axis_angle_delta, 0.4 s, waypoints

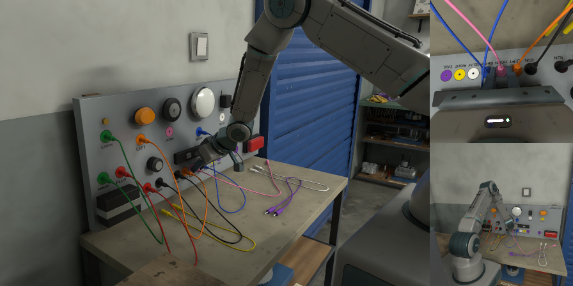R 717 12 94, 70 10 -70, -14 99 0, 23. Base. Camera 8 620 453, 69 -67 -29, -69 -72 0

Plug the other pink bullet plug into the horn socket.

position: -9.1 -2.5 6.9; rotation: 0.02 0.01 -1.00 9.0
base: 0.0 0.0 0.0
